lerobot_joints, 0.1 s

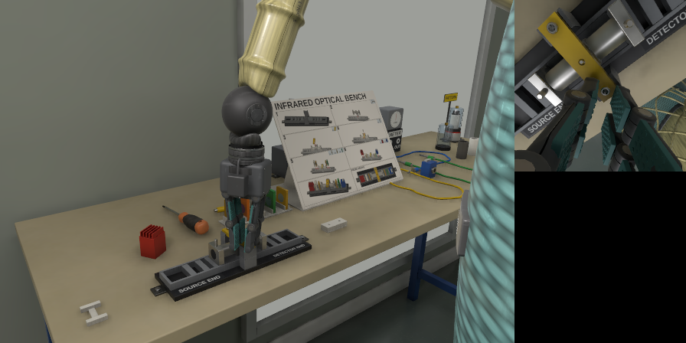R joints 139 26 3 130 112 20 134, 537 -293 79, -1 6 -100, -99 -12 0, 16. Torso joints 777. Camera 213 300 433, 43 -85 -32, -89 -45 0
{"j1.pos": 138.6, "j2.pos": 26.4, "j3.pos": 3.0, "j4.pos": 130.0, "j5.pos": 112.3, "j6.pos": 19.7, "j7.pos": 134.0, "grip.pos": 14, "t1.pos": 777.1}

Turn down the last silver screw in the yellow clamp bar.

{"j1.pos": 137.9, "j2.pos": 32.7, "j3.pos": 6.9, "j4.pos": 129.9, "j5.pos": 107.0, "j6.pos": 27.6, "j7.pos": 110.0, "grip.pos": 14, "t1.pos": 776.8}
